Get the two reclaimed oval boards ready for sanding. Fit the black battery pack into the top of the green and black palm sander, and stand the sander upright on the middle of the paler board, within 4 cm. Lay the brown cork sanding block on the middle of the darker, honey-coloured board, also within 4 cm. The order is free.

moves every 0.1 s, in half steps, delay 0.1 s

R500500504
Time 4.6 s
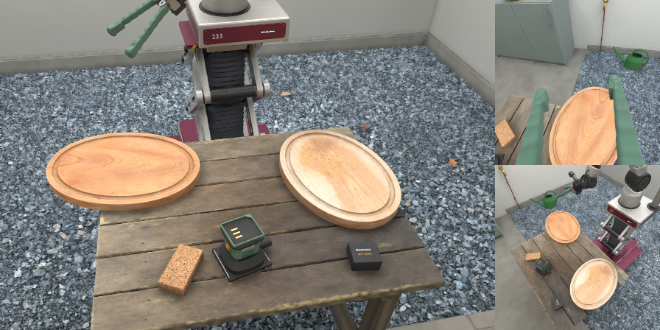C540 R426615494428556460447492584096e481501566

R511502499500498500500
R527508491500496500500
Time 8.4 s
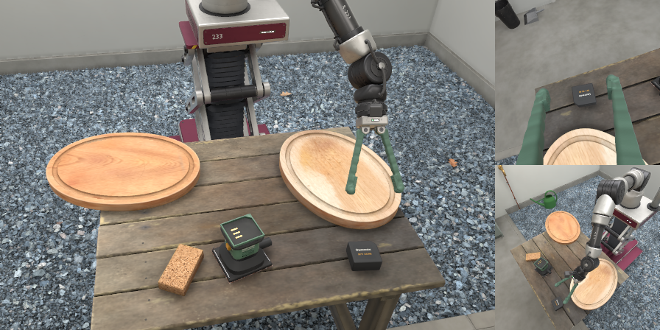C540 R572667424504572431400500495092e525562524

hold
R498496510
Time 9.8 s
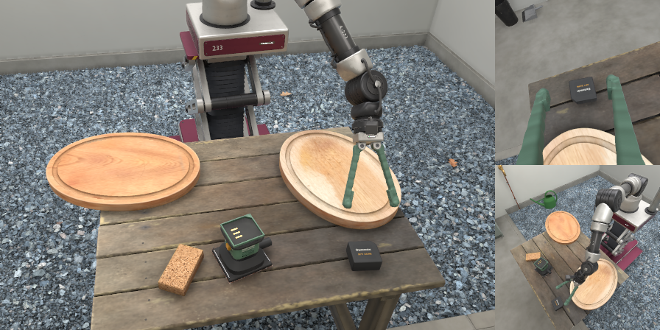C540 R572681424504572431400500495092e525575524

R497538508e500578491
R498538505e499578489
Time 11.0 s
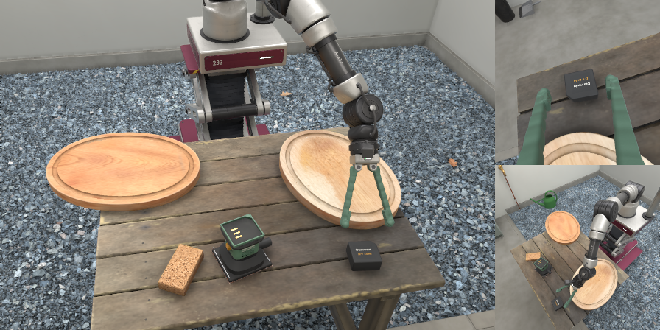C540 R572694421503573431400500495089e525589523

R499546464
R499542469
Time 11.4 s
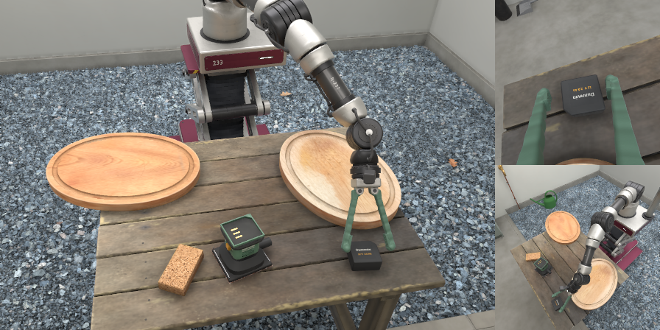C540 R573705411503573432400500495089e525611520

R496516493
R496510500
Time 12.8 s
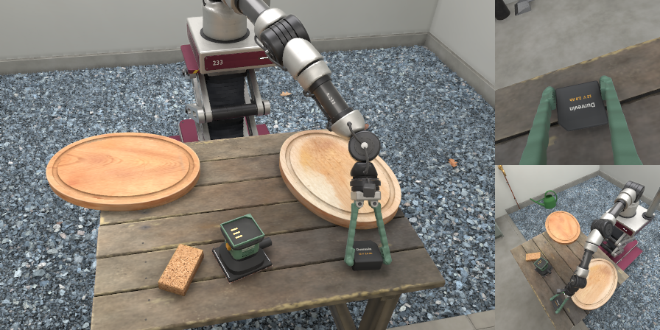C540 R573708408503573432400500495071e526620521

hold
R492474515497498499500
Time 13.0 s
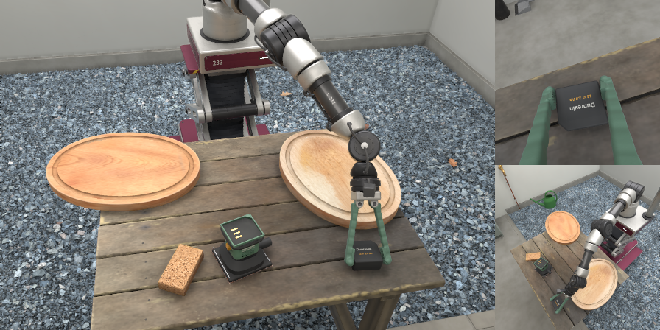C540 R573708408503573432400500495071e526620521

R485454515
R475426513499494498500
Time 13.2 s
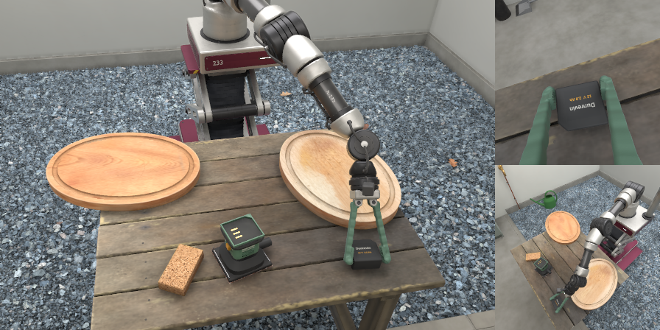C540 R572706408504572431400500495071e525617520

R462414518500490500500
R447410519500488500500e439426487
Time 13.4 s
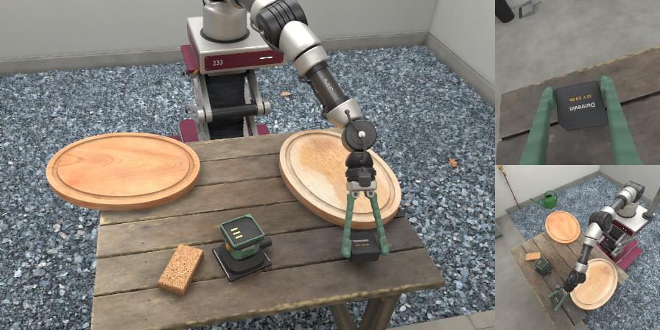C540 R567696408506572431400500491071e520601519

R434418521500488500500e428436488
R419434522500486500500e423444491
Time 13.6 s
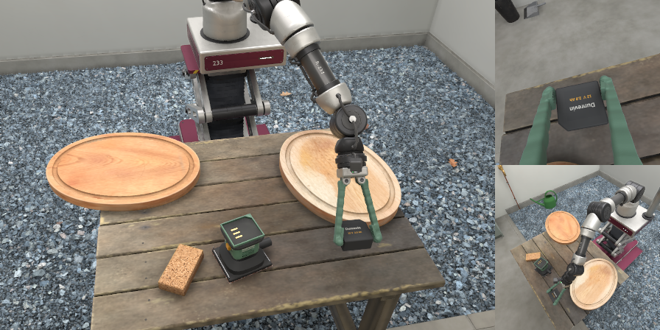C540 R562689410509572431401500488071e517594519

R411448524500484500500e419452495
R404464528501484502500e417466496
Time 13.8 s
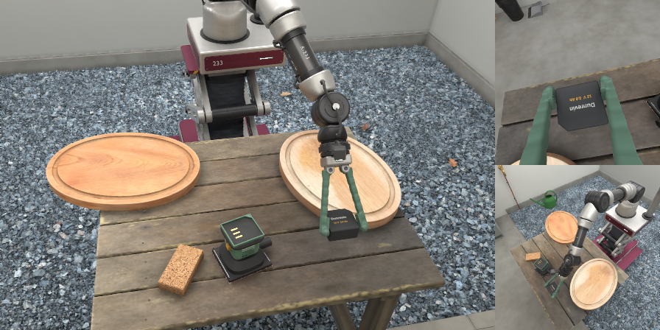C540 R551682412513572432402500481071e504579519

R398476529501486502500
R398484529502486499500
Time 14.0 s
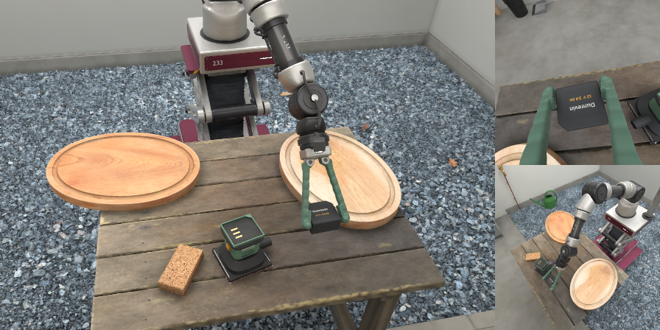C540 R540679414517573433403499475071e495573520

R396490530501486497500
R393496529499486498500
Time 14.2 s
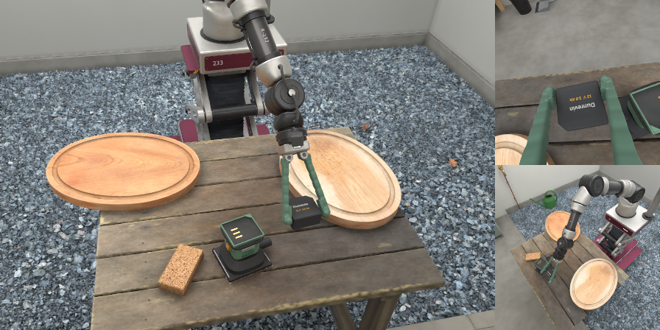C540 R529677415521572434405500470071e482571521

R394502530502486499500
R402504529502488499500
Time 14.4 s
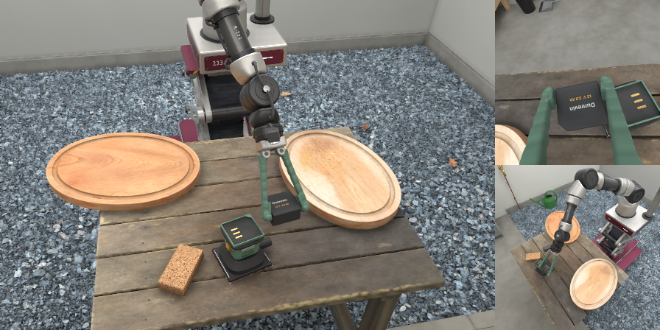C540 R518676417524572435406500465071e469570522

R414504525500490500500
R428510522500492500500
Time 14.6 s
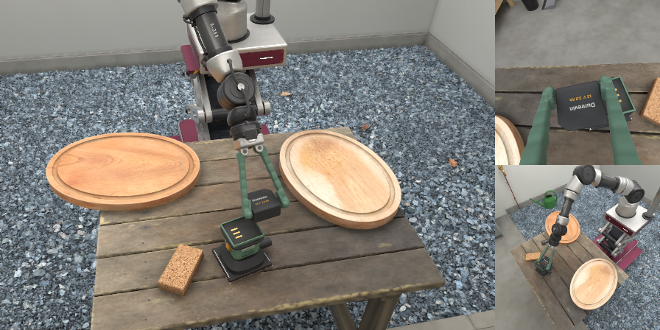C540 R510676418526572436407500462071e464570523

R444508518502494499500
R463506515
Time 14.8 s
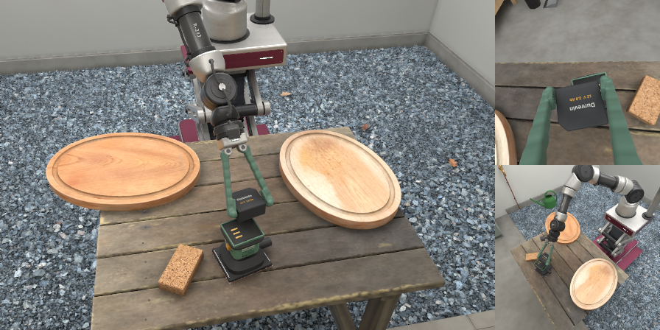C540 R502677420529572437409501458071e455571526

R474504511
hold
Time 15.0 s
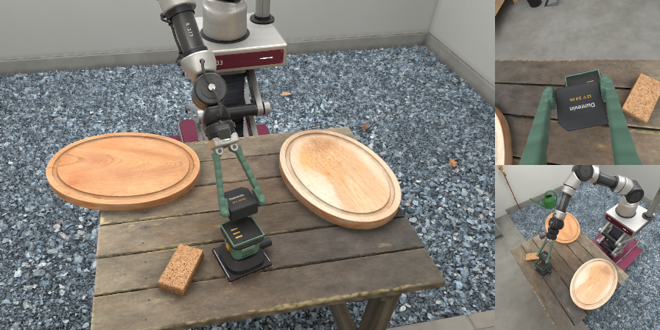C540 R500677420529572438409501458071e454570526

R496504509500500500500
hold
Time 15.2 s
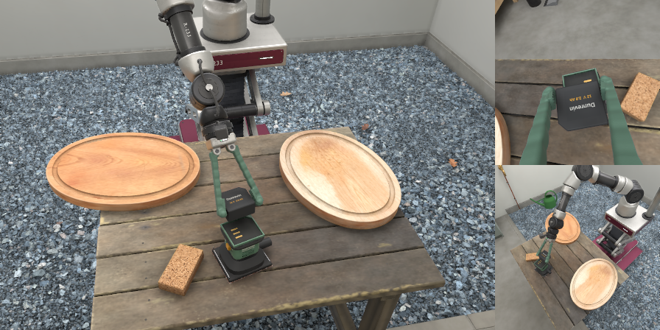C540 R499677420529572438409501458071e454570526

hold
R505504488501500497500
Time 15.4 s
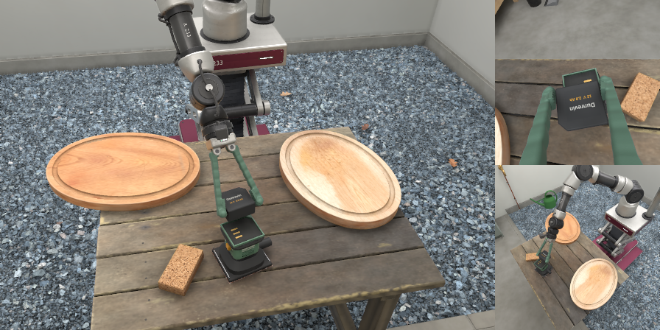C540 R499677420529572438409500458071e453571526

R511506469501500493500
R516506462500500491500
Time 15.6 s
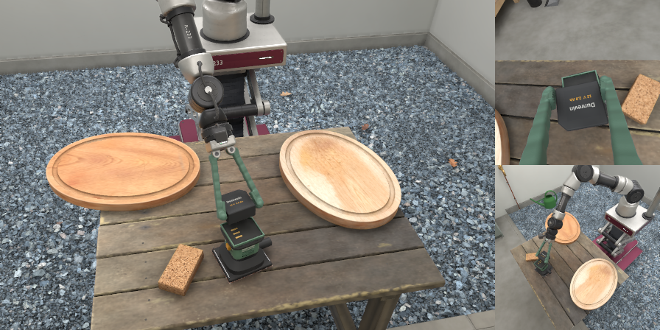C540 R500678417531572438409502458071e456571525

R514504466501500493500
R510506477500500496500
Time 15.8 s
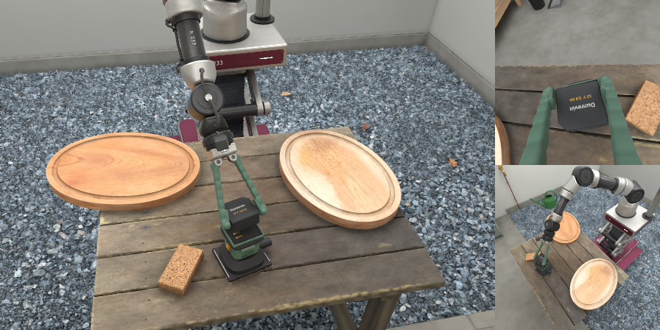C540 R501678413533571438410506458071e461573523

R508510489
R498512501
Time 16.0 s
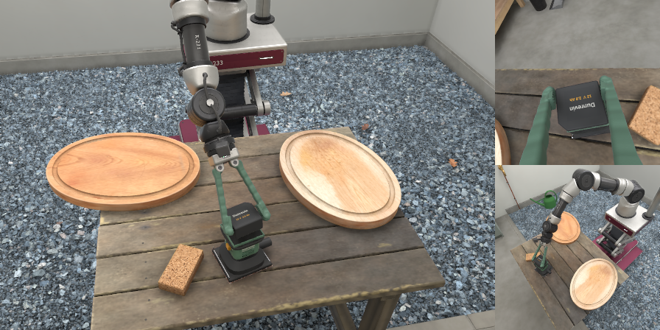C540 R503679410535571439410507457071e466575521

R494512505
R493510508
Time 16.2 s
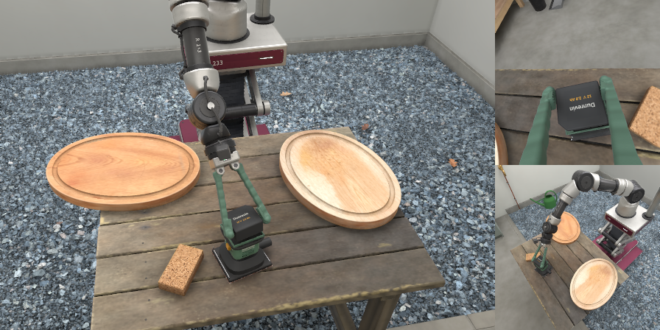C540 R503681409534571438410506457071e467576520

R491506509
R494504510502500504500
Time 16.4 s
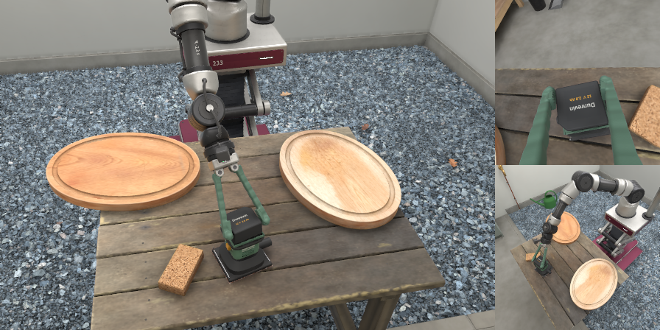C540 R502682409534571438410506457071e466578520

R497506508503500510500
R501510506504500512500
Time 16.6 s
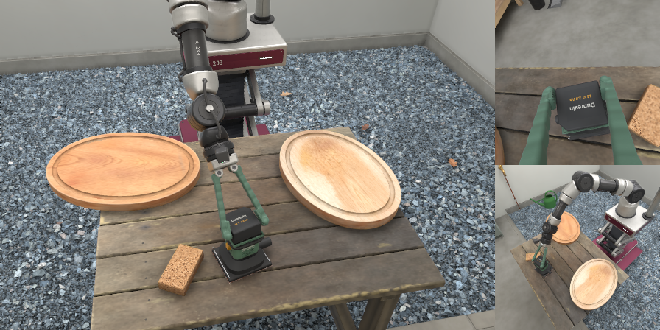C540 R502682409533572439410505457071e467577520

R501512506503502510500
hold
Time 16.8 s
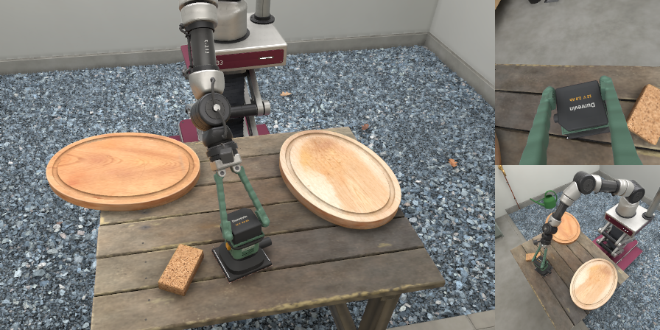C540 R502683409530574440410501457071e472576519

hold
hold
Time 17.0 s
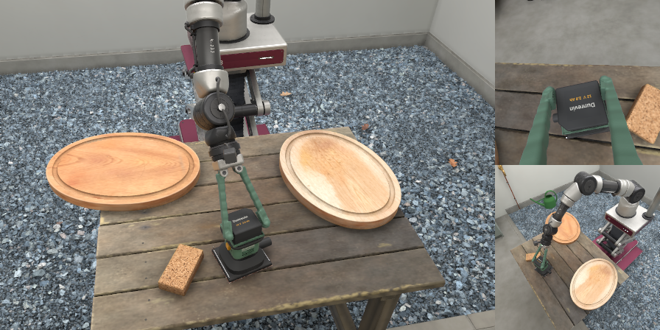C540 R502683409528575440410500457071e475576519

R499522507
R498536505
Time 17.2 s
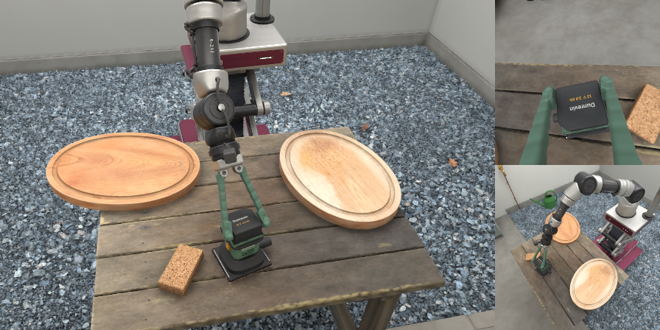C540 R502683409528575440409500458071e475576519

R498546505
R500554504
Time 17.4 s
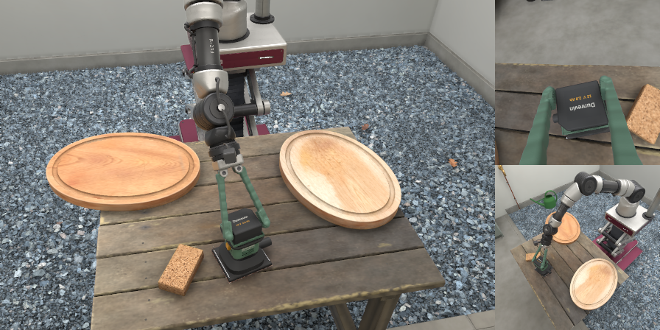C540 R502683409528575440409500458071e475577519

R501556506502500499500
hold
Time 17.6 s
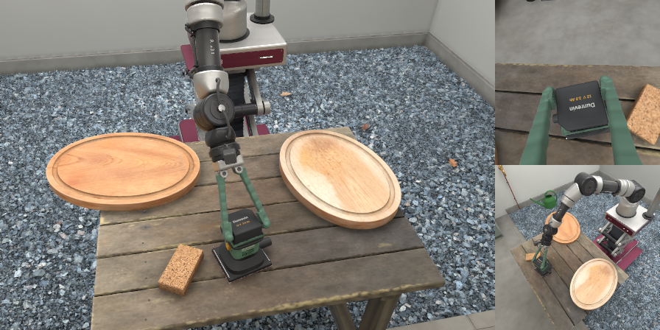C540 R502683409528575440409500458071e476577519

hold
hold
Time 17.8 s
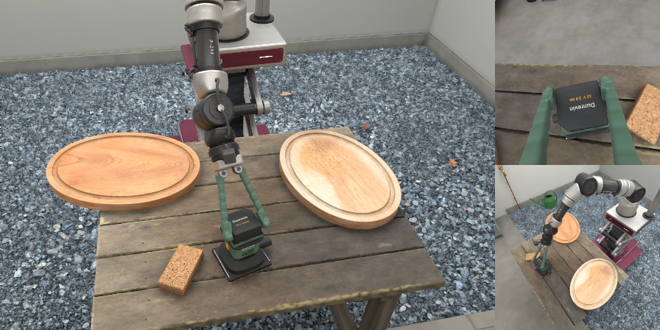C540 R502683409528574440409500458071e476578518

R503530505
R503508505
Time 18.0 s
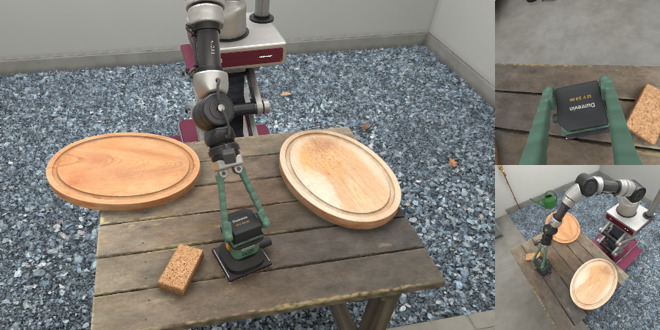C540 R502683409528575440409500458071e477579518

R503498505
R501494506
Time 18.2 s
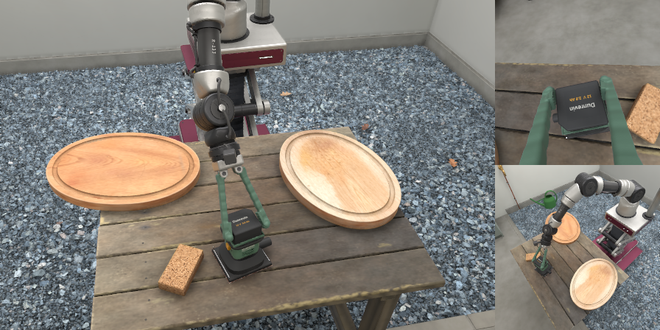C540 R503683409528576441409500458071e477577519

R500494509
hold
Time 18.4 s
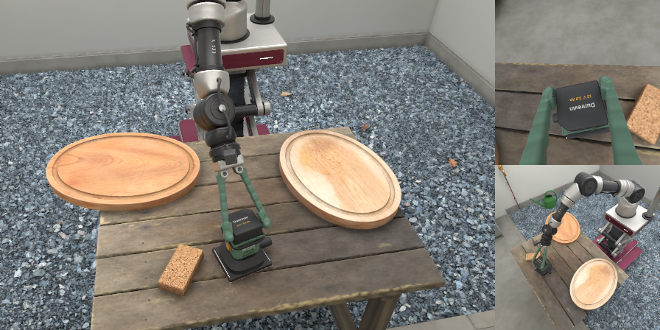C540 R503683409528575441409500458071e477576519

hold
R498512505
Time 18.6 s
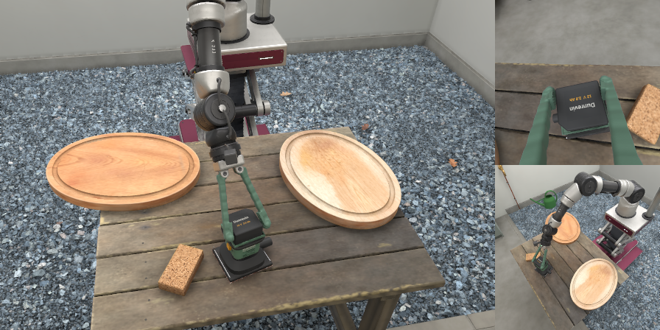C540 R503683409528575441409500457071e477576519

R497528506
R495542507
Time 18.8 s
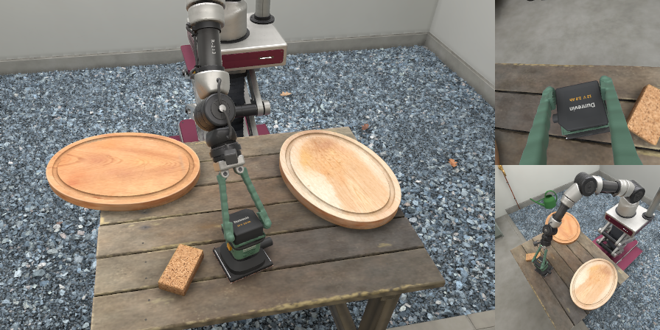C540 R503683409528575440409500457071e476577519

R497550506
R497552506
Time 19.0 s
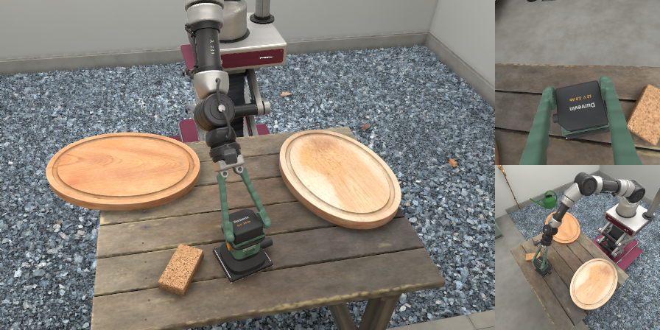C540 R503683409528575440409500457071e476577519

hold
hold
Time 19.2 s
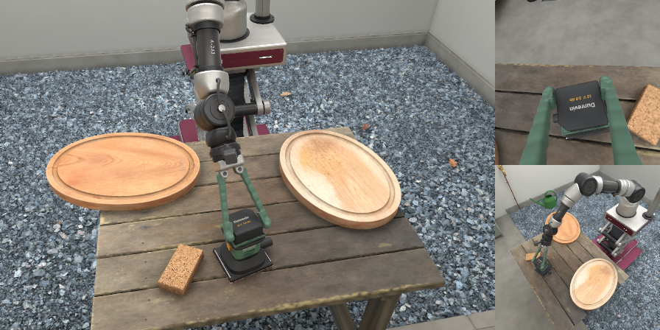C540 R503683409529575440409500457071e476577518

R497558506
R497560506
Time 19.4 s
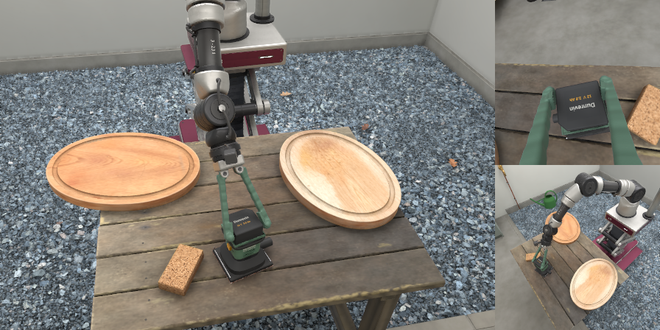C540 R503683409529575440409500457071e477578518

R497564506
R497566506
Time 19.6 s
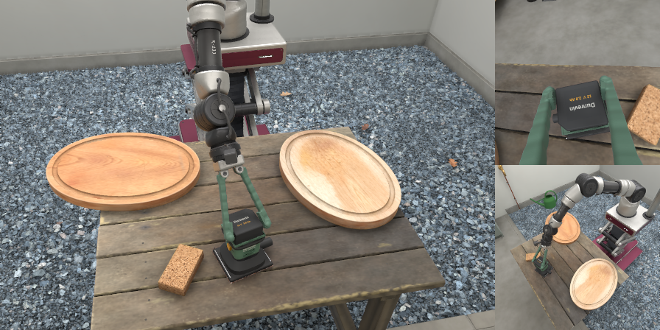C540 R503683409529574440409500457071e477579518

hold
hold
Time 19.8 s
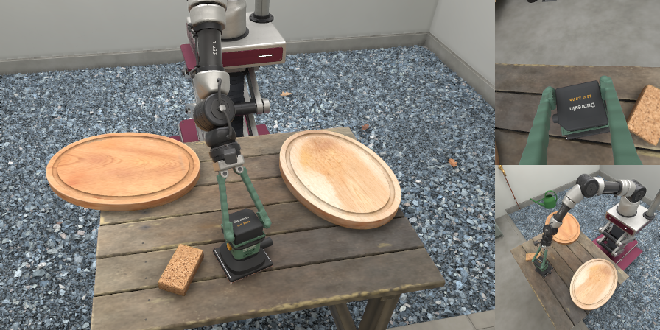C540 R503683409529574439409500457071e478580517

R497570506
R497574506
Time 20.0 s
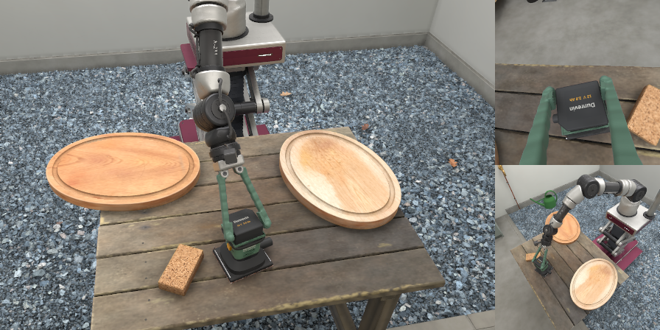C540 R503683409529574439409500457071e480581517

R496576505
R497578504
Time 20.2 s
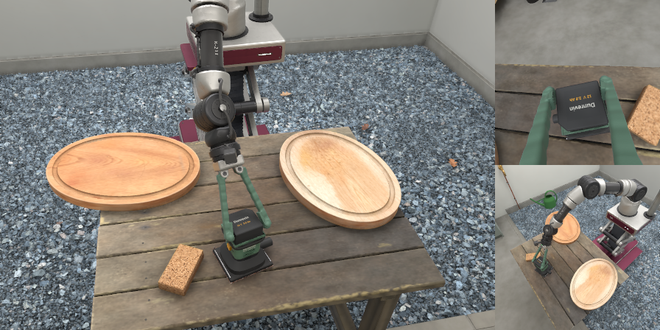C540 R503683409529574439409500457071e481583516

hold
hold
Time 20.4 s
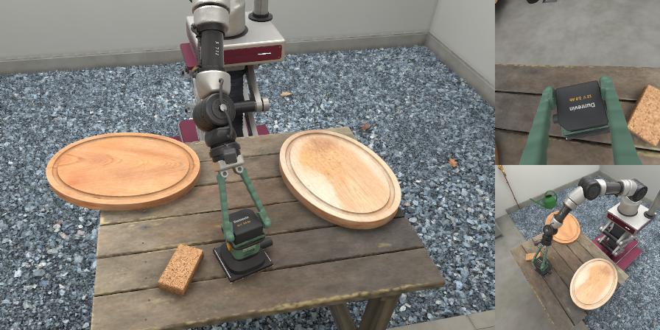C540 R503683409529574439409500457071e482584516

R497552504
R497528504
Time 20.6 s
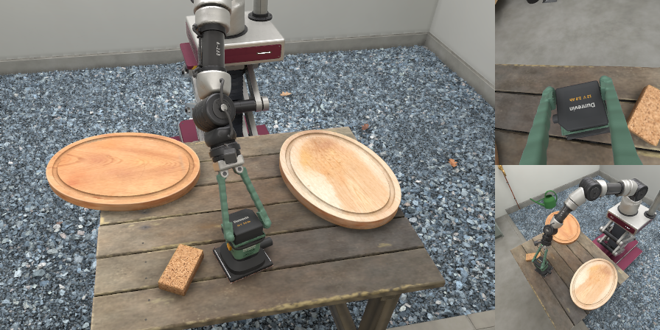C540 R503683409529574439409500457071e483586515

R499510503503500501500
R497494504
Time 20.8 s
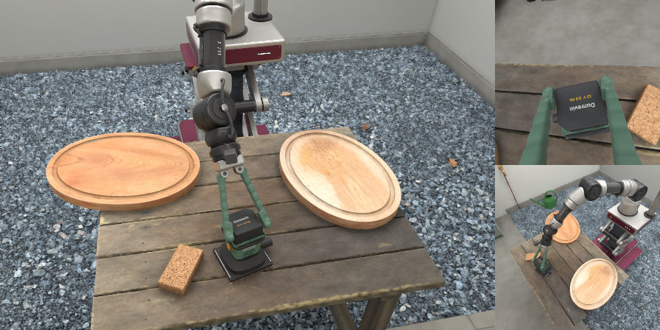C540 R503683409528575440409500458071e484585516

R497484504
R496478509
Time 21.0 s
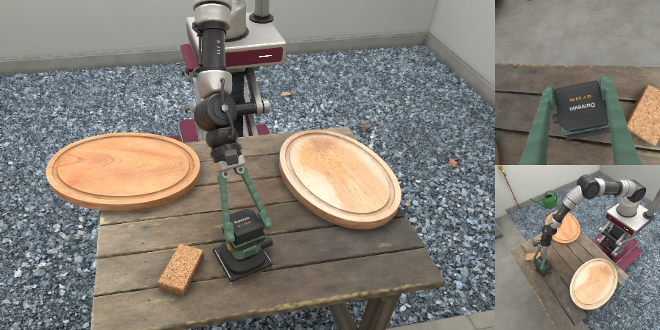C540 R504683408528576441409500458071e482580517

R491480521
hold
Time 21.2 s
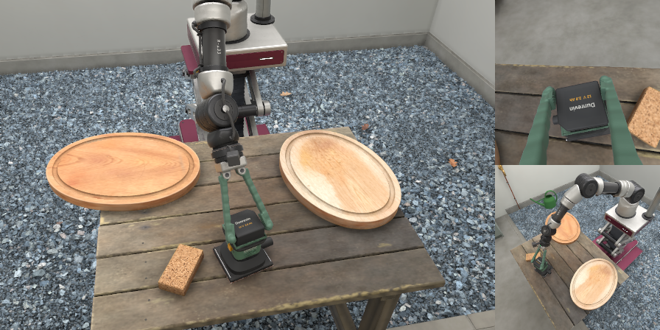C540 R504682408528576441410500457071e480576519

R495486512
hold
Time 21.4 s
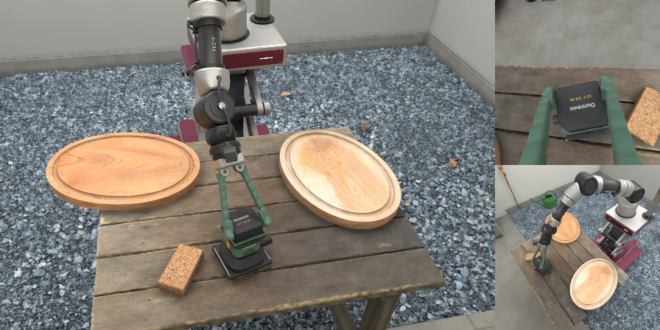C540 R503681408529575440410500457071e478575519

hold
hold
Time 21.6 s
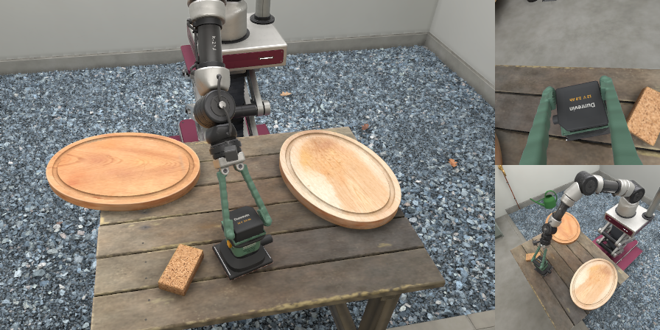C540 R503681408529575440410500457071e477574520

hold
R500482513
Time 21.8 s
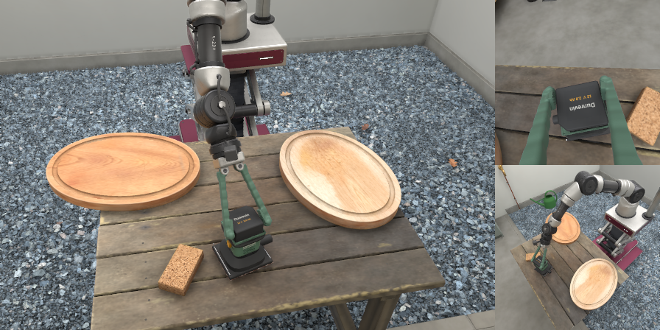C540 R503681408529575440410500457071e477574520

R508468520e527504495
R520448535
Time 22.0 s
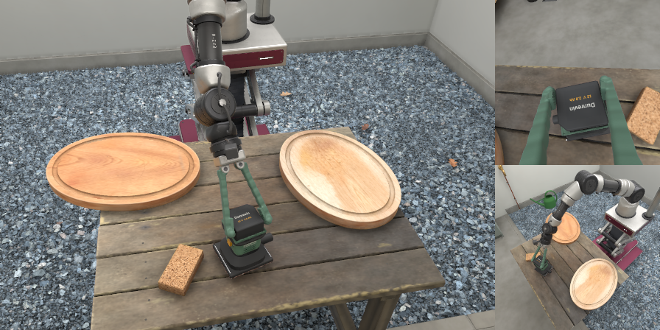C540 R504678410528575440410500457071e477571521

R532440549
R547444564
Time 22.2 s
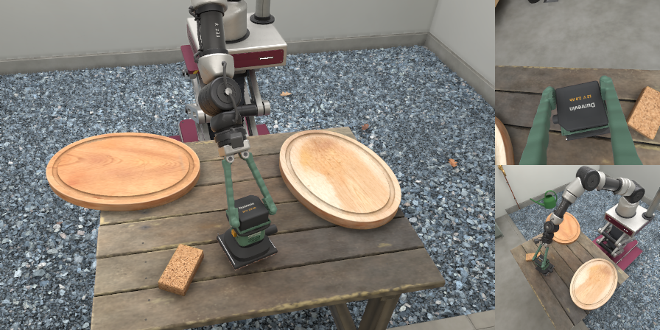C540 R507673413528575440409500457071e477568522

R559458575
R564476579
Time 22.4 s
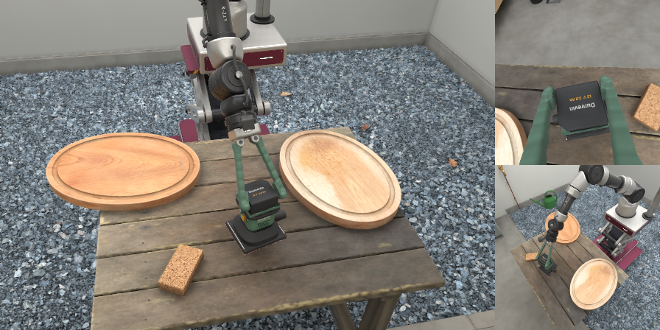C540 R513668419528575440409499458071e478561526

R565492581
R567502585
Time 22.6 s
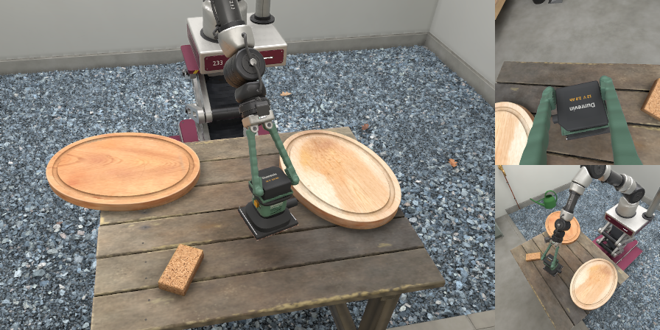C540 R520665427527575439409499458071e476556530

R567504585
R569506588
